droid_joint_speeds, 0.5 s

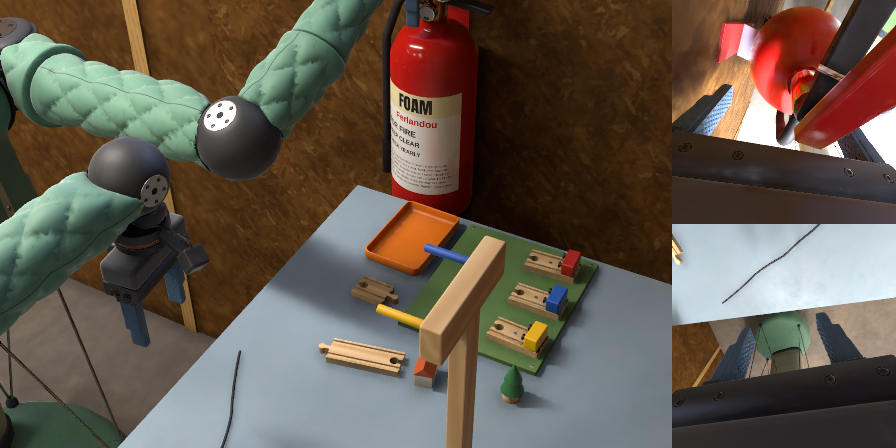R joints 113 55 -91 123 -70 98 -106, 604 -223 236, 0 0 -100, -9 -100 0, 70. L joints 96 -22 66 96 82 115 104, 731 494 310, 0 0 -100, 0 -100 0, 110. Torso joints 547. Camera 1148 -988 1109, -29 72 -63, 94 34 -4

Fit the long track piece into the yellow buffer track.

[0.00, -0.21, -0.20, -0.10, -0.09, -0.20, 1.42, 0.45, 0.00, 0.00, 0.00, 0.00, 0.00, 0.00, 0.00, 0.00, 0.001]
